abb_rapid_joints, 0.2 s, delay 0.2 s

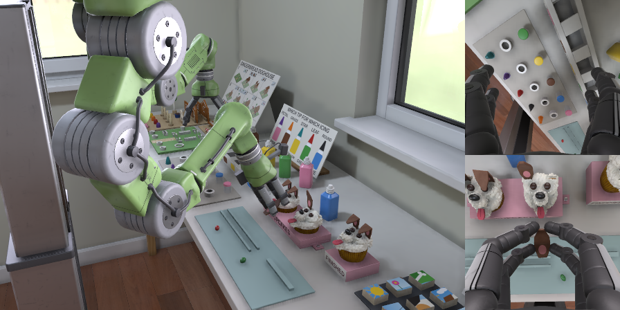R joints -41 -37 58 88 129 108 -86, 412 -5 110, 43 0 -90, -1 -100 0, 6, tips 19 -11 145, 18 10 144, -18 17 147, -18 -18 146. L joints 46 2 66 41 126 140 -130, 415 539 167, 0 0 -100, 86 -50 0, 126, tips 18 74 147, 18 -74 147, -18 -74 147, -18 74 147. Torso joints 790. Base. Camera -33 -890 639, 33 87 -37, 93 -36 -2
T_ROB_R: MoveAbsJ [-40.9,-36.8,57.9,87.6,128.8,108.0,-85.8], vmax, fine, tool0;
T_ROB_R: g_MoveTo 5.5;
T_ROB_R: Set_thumb [18.7,-11.2,145.3];
T_ROB_R: Set_index [18.4,10.4,144.1];
T_ROB_R: Set_middle [-18.4,16.9,146.8];
T_ROB_R: Set_ring [-18.4,-18.3,146.3];
T_ROB_L: MoveAbsJ [45.7,2.3,65.7,41.0,126.1,140.0,-129.9], vmax, fine, tool0;
T_ROB_L: g_MoveTo 126.1;
T_ROB_L: Set_thumb [18.4,74.0,146.6];
T_ROB_L: Set_index [18.4,-74.1,146.5];
T_ROB_L: Set_middle [-18.4,-74.1,146.5];
T_ROB_L: Set_ring [-18.4,74.1,146.5];
Set_torso [790.5];
Set_base [0.0,0.0,0.0];

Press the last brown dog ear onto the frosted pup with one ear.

T_ROB_R: MoveAbsJ [-45.2,-38.5,46.0,95.1,121.2,80.5,-64.0], vmax, fine, tool0;
T_ROB_R: g_MoveTo 5.4;
T_ROB_R: Set_thumb [18.7,-11.3,145.0];
T_ROB_R: Set_index [18.4,10.1,144.7];
T_ROB_R: Set_middle [-18.4,10.4,144.8];
T_ROB_R: Set_ring [-18.4,-11.4,144.2];
T_ROB_L: MoveAbsJ [45.7,2.3,65.7,41.0,126.2,140.0,-129.8], vmax, fine, tool0;
Set_base [-0.2,-0.2,0.0];
